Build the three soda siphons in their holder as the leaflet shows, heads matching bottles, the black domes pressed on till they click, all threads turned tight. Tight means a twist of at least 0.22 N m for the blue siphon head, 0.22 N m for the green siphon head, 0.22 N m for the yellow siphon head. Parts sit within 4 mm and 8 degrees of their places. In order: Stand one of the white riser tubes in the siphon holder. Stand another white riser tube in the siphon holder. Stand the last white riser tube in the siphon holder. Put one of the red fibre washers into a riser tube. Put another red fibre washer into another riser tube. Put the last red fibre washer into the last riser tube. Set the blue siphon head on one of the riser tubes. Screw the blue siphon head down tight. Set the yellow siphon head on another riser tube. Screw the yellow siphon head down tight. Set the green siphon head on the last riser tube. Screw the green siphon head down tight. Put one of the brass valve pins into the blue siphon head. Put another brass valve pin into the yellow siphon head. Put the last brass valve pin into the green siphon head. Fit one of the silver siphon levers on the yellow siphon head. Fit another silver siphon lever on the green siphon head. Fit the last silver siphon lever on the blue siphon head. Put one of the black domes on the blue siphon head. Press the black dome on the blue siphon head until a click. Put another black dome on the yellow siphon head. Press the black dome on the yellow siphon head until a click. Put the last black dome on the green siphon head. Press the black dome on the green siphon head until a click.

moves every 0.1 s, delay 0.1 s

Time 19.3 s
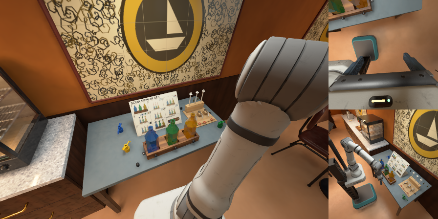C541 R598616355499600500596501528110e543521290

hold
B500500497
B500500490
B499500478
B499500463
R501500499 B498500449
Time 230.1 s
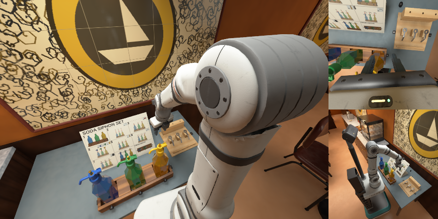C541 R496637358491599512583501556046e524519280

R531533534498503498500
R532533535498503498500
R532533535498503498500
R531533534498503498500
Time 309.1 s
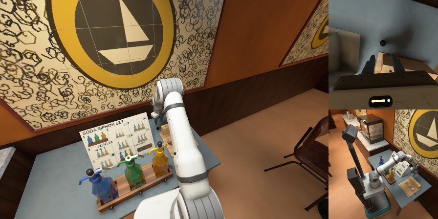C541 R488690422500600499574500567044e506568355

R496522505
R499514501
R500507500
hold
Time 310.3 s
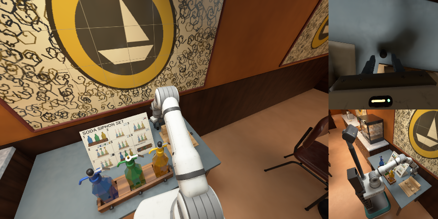C541 R486704425500600500577500564044e503580361

R500516499
R500509499
hold
hold
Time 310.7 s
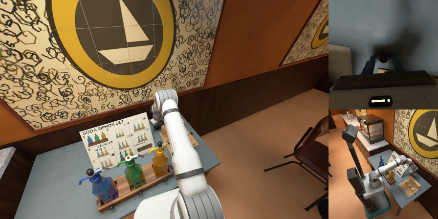C541 R486710425500600500577500564044e503584362

R500499500500500500470
hold
hold
hold
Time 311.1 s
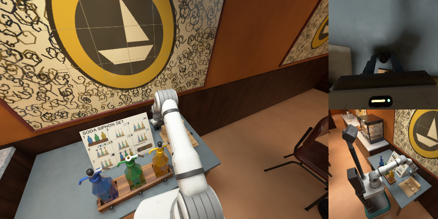C541 R486710425500600500577500564036e503584362

hold
hold
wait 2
R500493500
R500484500
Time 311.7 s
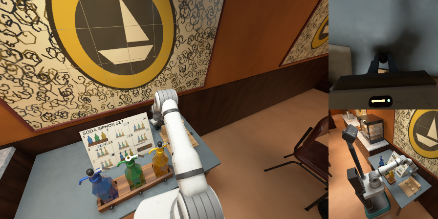C541 R486710425500600500577500564023e503584362

R501471499
R503461496
R506452493
R508447491
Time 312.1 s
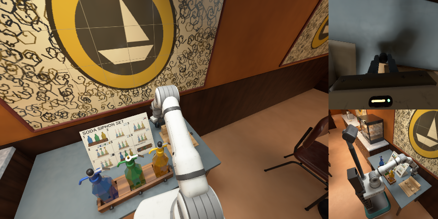C541 R486699424500600500577500564023e504576359

R509444490
R510444490
R510445490
R510445489
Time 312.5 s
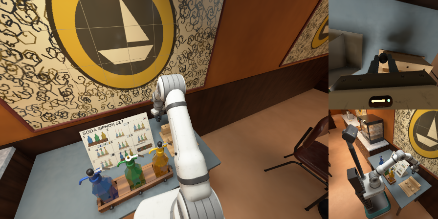C541 R490676421500600500577500564023e508559350

R510445489
R511444489
R510445489
R510445490
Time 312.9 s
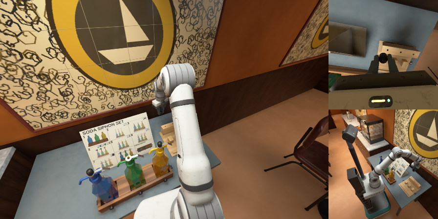C541 R494653416500600500577500564023e512546338

R510445490
R510445490
R510445489
R510445489
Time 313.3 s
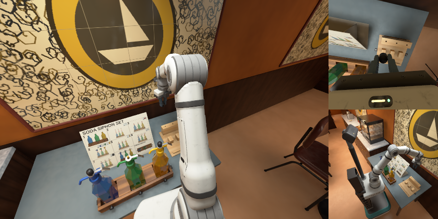C541 R498630412500600500577500564023e516536327

R510445490
R510445490
R510445489500500499500
R510445489
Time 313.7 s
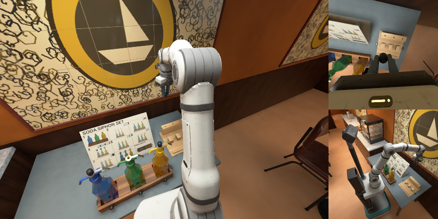C541 R502606408499600500577500564023e519530318

R510445489
R510445490
R510445490
R509445488
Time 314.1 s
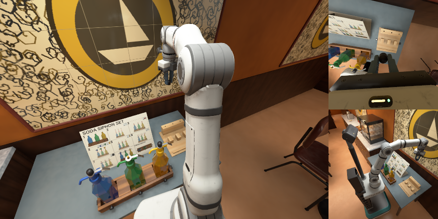C541 R507583403500600500576500564023e521527311

R507447485
R505451481
R500461476
R495472472
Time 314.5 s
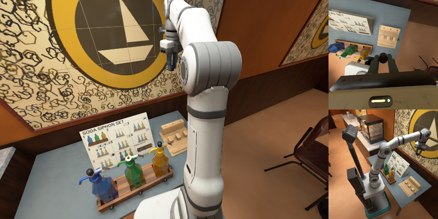C541 R510560397500600500576500565023e522525308

R489488467
R484502463
R479516461
R476526460
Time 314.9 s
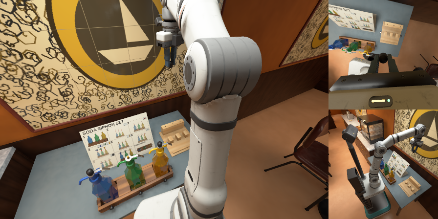C541 R506554384501600500576499565023e522522296

R475533462
R475535464
R475536466
R475537466500500501500
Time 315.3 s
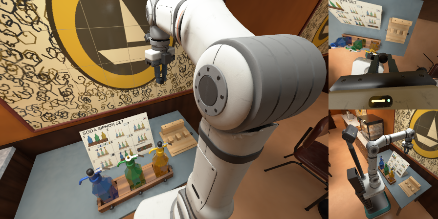C541 R495567368501600500576499564023e524519280

R475537465
R475536464
R475536465
R475537466
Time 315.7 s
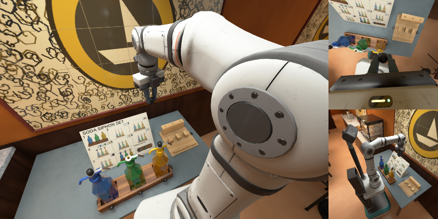C541 R485583353501600501577499564023e528518270

R475537466
R475537465
R475536465499500501500
R475536465
